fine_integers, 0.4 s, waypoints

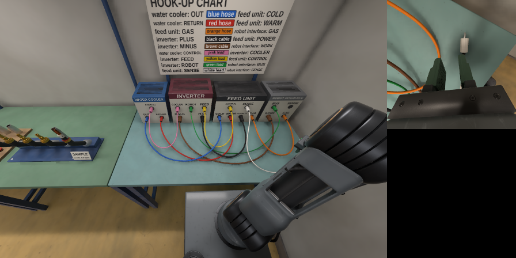R 320 -378 78, 23 -32 -92, -82 -57 -1, 26. Base. Camera 17 164 628, 65 -2 -76, -3 -100 0
32028,-37756,7846,25752,-13529,5448,2641,0,0,0

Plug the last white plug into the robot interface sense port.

30875,-41259,5643,24391,-15311,5121,2641,16,0,0
